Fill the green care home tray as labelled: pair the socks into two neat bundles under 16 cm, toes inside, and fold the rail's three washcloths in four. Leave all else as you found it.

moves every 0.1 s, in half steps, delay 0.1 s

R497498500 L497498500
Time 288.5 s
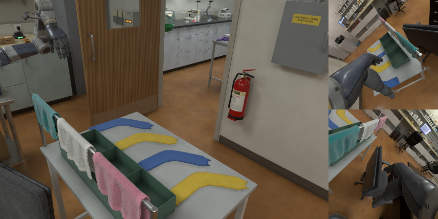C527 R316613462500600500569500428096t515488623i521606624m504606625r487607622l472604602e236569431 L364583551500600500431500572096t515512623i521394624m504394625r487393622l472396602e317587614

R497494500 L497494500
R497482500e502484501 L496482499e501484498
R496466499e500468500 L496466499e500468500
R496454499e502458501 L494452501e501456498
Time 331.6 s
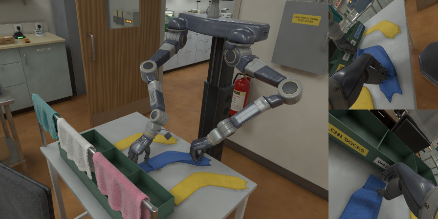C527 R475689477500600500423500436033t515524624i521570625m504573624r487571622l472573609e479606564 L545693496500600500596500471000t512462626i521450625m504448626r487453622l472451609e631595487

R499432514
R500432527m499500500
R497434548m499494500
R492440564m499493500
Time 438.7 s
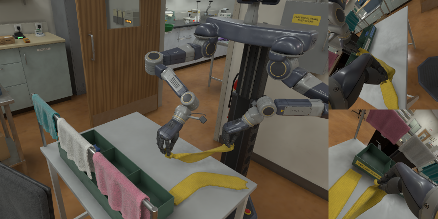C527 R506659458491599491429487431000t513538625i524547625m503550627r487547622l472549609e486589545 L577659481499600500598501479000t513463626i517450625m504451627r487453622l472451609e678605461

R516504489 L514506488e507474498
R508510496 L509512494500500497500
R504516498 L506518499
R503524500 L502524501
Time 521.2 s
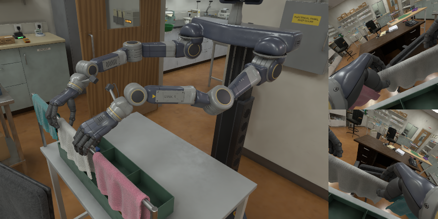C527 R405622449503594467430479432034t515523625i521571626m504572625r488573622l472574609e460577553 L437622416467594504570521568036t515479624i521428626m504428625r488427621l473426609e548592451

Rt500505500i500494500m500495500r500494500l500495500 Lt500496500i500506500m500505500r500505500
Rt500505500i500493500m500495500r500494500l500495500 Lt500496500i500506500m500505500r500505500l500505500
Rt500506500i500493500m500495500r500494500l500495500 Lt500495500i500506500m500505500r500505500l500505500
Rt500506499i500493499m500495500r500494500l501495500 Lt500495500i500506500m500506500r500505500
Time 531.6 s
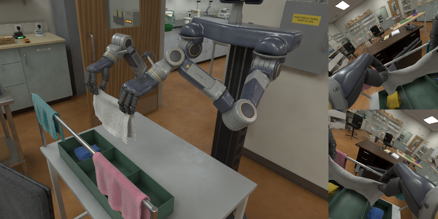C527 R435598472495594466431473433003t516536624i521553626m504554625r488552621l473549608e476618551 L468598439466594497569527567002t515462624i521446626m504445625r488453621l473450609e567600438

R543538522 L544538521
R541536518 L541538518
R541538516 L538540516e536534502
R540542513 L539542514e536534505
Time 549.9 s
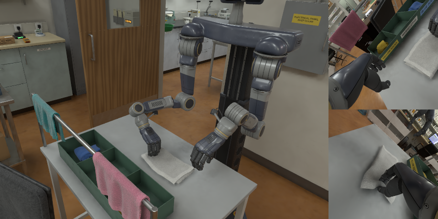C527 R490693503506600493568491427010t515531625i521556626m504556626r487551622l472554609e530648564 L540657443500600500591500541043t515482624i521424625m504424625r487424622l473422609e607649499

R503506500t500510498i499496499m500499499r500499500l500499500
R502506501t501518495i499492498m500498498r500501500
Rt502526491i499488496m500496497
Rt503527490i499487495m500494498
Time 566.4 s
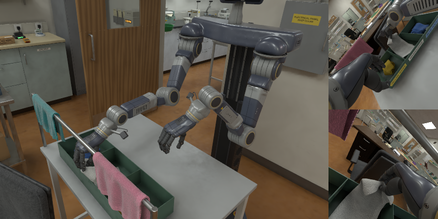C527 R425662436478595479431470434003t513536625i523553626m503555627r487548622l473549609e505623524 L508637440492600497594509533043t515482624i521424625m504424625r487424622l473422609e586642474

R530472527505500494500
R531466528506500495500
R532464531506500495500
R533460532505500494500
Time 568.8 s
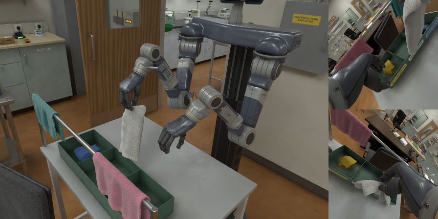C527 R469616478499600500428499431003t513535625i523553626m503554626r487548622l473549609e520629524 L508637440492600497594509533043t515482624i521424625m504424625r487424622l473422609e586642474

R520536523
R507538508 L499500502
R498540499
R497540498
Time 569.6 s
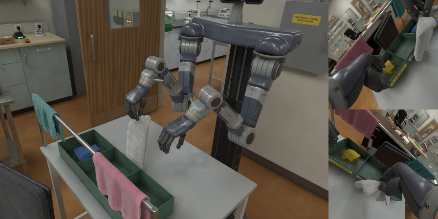C527 R471630481500600500428500431003t513535625i523553626m503554626r487548622l473549609e525637534 L508637440492600497594509533043t515482624i521424625m504424625r487424622l473422609e586642474

hold
hold
hold
R500498503
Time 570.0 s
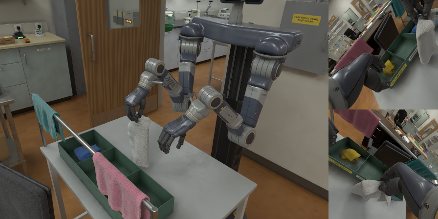C527 R471632480500600500428500431003t513535625i523553626m503554626r487548622l473549609e525638535 L508637440492600497594509533043t515482624i521424625m504424625r487424622l473422609e586642474

hold
hold
hold
hold
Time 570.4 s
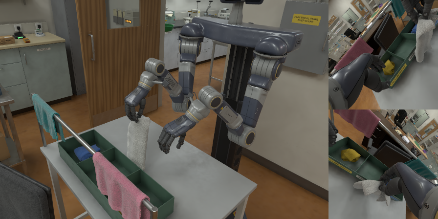C527 R471632481500600500428500431003t513535625i523553626m503554626r487548622l473549609e525638535 L508637440492600497594509533043t515482624i521424625m504424625r487424622l473422609e586642474

hold
hold
hold
hold
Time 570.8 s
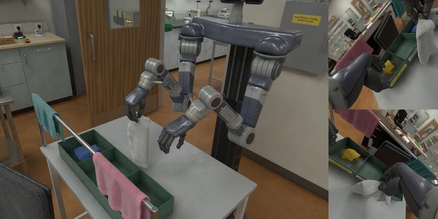C527 R471632481500600500428500431003t513535625i523553626m503554626r487548622l473549609e525638535 L508637440492600497594509533043t515482624i521424625m504424625r487424622l473422609e586642474

hold
hold
hold
hold
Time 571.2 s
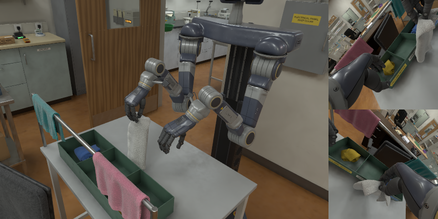C527 R471631481500600500428500431003t513535625i523553626m503554626r487548622l473549609e525638535 L508637440492600497594509533043t515482624i521424625m504424625r487424622l473422609e586642474

hold
hold
hold
R498500499
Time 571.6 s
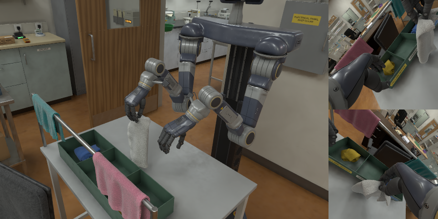C527 R471631481500600500428500431003t513535625i523553626m503554626r487548622l473549609e525638535 L508637440492600497594509533043t515482624i521424625m504424625r487424622l473422609e586642474

R497500498
R492500494
R487500488499500502500
R480502480498500503500
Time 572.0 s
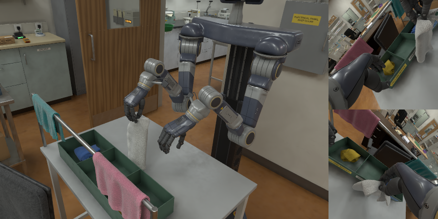C527 R470632480500600500428500431003t513535625i523553626m503554626r487548622l473549609e525637534 L508637440492600497594509533043t515482624i521424625m504424625r487424622l473422609e586642474

R477506478498500503500
R474508475496500502500
R470510473495500504500
R469512472
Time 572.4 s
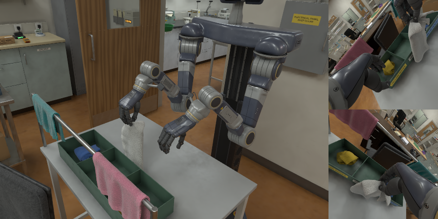C527 R464633474498600498428497431003t513535625i523553626m503554626r487548622l473549609e523636532 L508637440492600497594509533043t515482624i521424625m504424625r487424622l473422609e586642474

R470512473496500505500
R471514476495502506500
R472518474494502505500
R474522475495500504500
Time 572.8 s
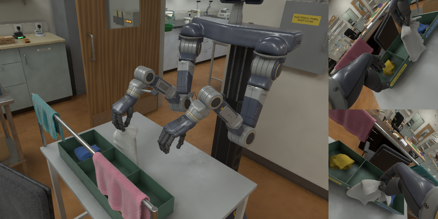C527 R456637467495600495428493431003t513535625i523553626m503554626r487548622l473549609e521635531 L508637440492600497594509533043t515482624i521424625m504424625r487424622l473422609e586642474

R474524475496500505500
R472526477495500506500
R474528478494500505500
R477528478494500505500
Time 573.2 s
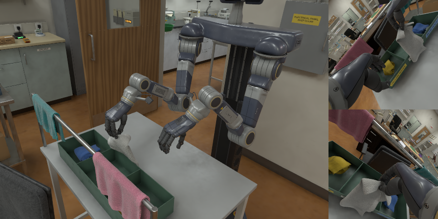C527 R451642462492599492428489431003t513536625i523553626m503554626r487548622l473549609e519635531 L508637440492600497594509533043t515482624i521424625m504424625r487424622l473422609e586642474

R477528478495500506500
R477528478495500506500
R476530479494500505500
R477530480494500505500
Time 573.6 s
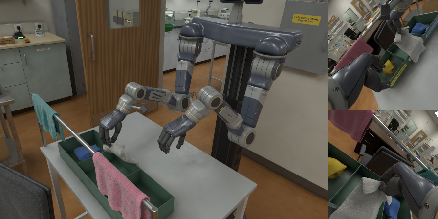C527 R445649455488599489429483432003t513536625i523553626m503554627r487548622l473549609e518635531 L508637440492600497594509533043t515482624i521424625m504424625r487424622l473422609e586642474

R477530480494500505500
R478528479495500506500
R478528479495500506500
R478524479494500505500
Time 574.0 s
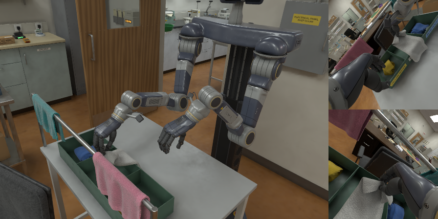C527 R440655451485598485430479432003t513536625i523553626m503554627r487548622l473549609e517634531 L508637440492600497594509533043t515482624i521424625m504424625r487424622l473422609e586642474

R479520482494500505500
R484516485
R490512490498500503500
R494506495498500503500
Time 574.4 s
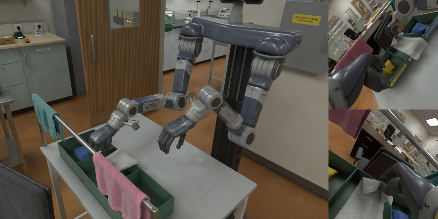C527 R435661446482597482431474433003t513536625i523553626m503554627r487548622l473549609e514632530 L508637440492600497594509533043t515482624i521424625m504424625r487424622l473422609e586642474

R496502499
hold
R500498500
hold
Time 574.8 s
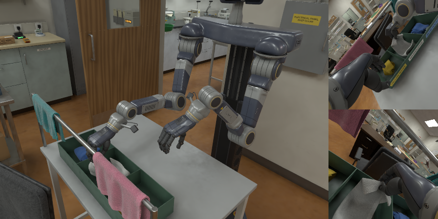C527 R434662445481596481431473433003t513536625i523553626m503554627r487548622l473549609e514632530 L508637440492600497594509533043t515482624i521424625m504424625r487424622l473422609e586642474

hold
hold
hold
hold
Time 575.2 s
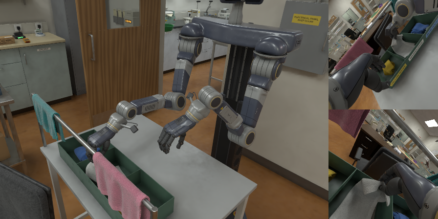C527 R434662445480596481431473433003t513536625i523553626m503554627r487548622l473549609e514632530 L508637440492600497594509533043t515482624i521424625m504424625r487424622l473422609e586642474

hold
R500502503
R500506503
R503512502501500498500
R503516502504500495500
R502522504505500494500e498490489
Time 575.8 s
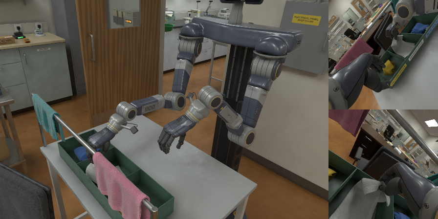C527 R434663445481596482431474433003t513536625i523553626m503554627r487548622l473549609e514632530 L508637440492600497594509533043t515482624i521424625m504424625r487424622l473422609e586642474

R502526504505502494500
R508528506508500493500
R510526510508500493500
R512522514508500493500
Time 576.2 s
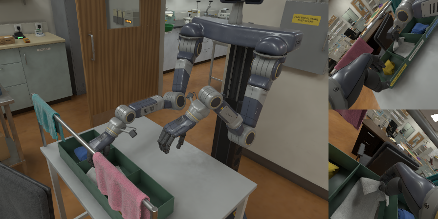C527 R435669446486598486429480432003t513536625i523553626m503554627r487548622l473549609e513631528 L508637440492600497594509533043t515482624i521424625m504424625r487424622l473422609e586642474

R517522518509500492500
R520522520509500492500
R521520518507500490500
R520520517507500490500
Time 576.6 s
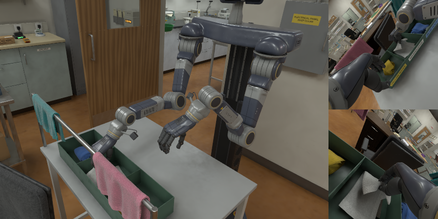C527 R439675450493599493428490431003t513535625i523553626m503554626r487548622l473549609e514632529 L508637440492600497594509533043t515482624i521424625m504424625r487424622l473422609e586642474

R517520518509500492500
R515520516509500492500
R516518515510500490500
R516518515510500490500
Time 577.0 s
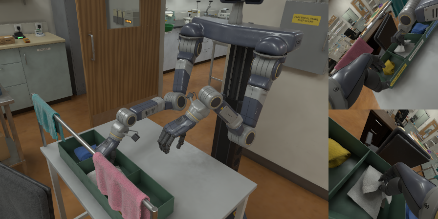C527 R442679453498600499428498431003t513535625i523553626m503554626r487548622l473549609e514632529 L508637440492600497594509533043t515482624i521424625m504424625r487424622l473422609e586642474

R515516516509500492500
R514516515507500490500
R513514512506500492500
R510512510508500493500
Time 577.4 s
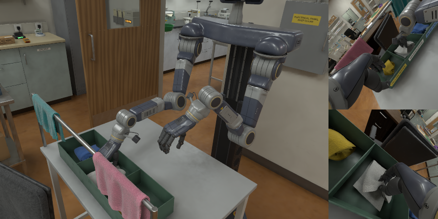C527 R445683456506600505428508431003t513535625i523552626m504554626r487548622l473549609e514632529 L508637440492600497594509533043t515482624i521424625m504424625r487424622l473422609e586642474

R508510509506500495500
R505504506504500495500
R504502505
hold
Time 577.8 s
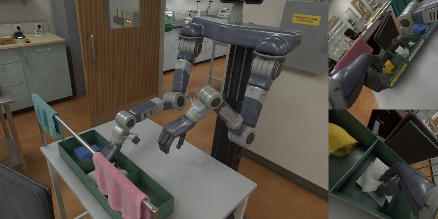C527 R447686458510599510429514431003t513535625i523552626m504554626r487548622l473549609e513631529 L508637440492600497594509533043t515482624i521424625m504424625r487424622l473422609e586642474

hold
R502498504t504523492i498490496m501494497r500501500l499502500
Rt503509496i498501499m500503499r500509501l498510501
R505496504t503494499i499515501m500513499r500521502l499516501
Rt502488499i499518500m500515499r500519500l500518500
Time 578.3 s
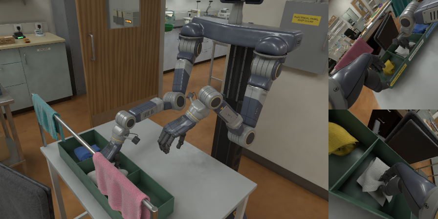C527 R447686458510599510429514431004t513535625i522554626m504555626r487550622l472552610e513631529 L508637440492600497594509533043t515482624i521424625m504424625r487424622l473422609e586642474

R503496502t502486500i499514498m501514499r501512499l501511499
R502496504t500492500i499506499m500506500r501506499l501507499
R504496505i500501500l501504500
R505496504
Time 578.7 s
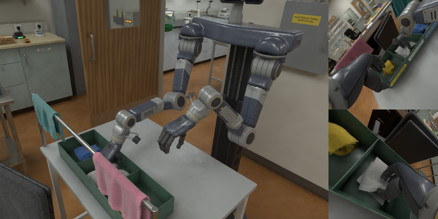C527 R448685459510599510429514431034t515523624i521571625m504571625r488570622l472571609e514632529 L508637440492600497594509533043t515482624i521424625m504424625r487424622l473422609e586642474

R503496502t500501500m500499500
R502496504
R502496504
R503496502
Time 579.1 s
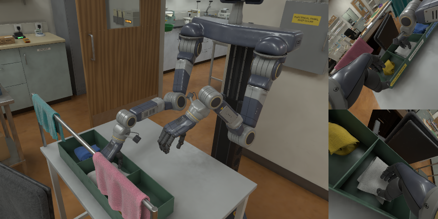C527 R448685459510599510429514431032t515523624i521571625m504570625r488571622l473573610e514632530 L508637440492600497594509533043t515482624i521424625m504424625r487424622l473422609e586642474

R503496502
hold
hold
hold
R502492501t500494500i500505500m500506500r500505499l500506500
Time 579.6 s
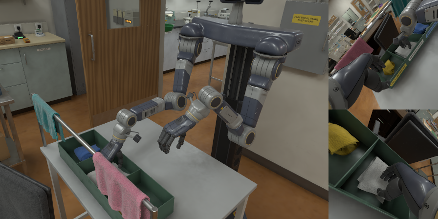C527 R448684459510599510429514431032t515523624i521571625m504570625r488571622l473573610e515632530 L508637440492600497594509533043t515482624i521424625m504424625r487424622l473422609e586642474

R502480501499500502500
R502460501498500503500m500504500
R502444504498500503500
R504432505496500505500
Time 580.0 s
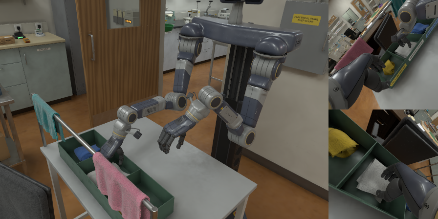C527 R448677459509599508428512431043t515518624i521576626m504576625r488576621l473578610e515633530 L508637440492600497594509533043t515482624i521424625m504424625r487424622l473422609e586642474

R506426505494500505500
R512424504494500505500
R518424503495500506500
R520424503495500506500
